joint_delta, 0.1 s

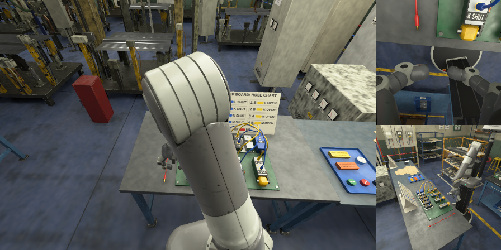R joints -41 21 -31 128 10 46 85, 437 105 190, -8 4 -100, -24 -97 -2, 27, tips 0 -26 158, 30 125 157, 0 24 160, -30 125 157. Torso joints 893. Base. Head -13 45. Camera 19 139 904, 69 -16 -71, -22 -97 0

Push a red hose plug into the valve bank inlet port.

R459557519453514484529501t500500500i500500500m500500500r500500500 B500500500
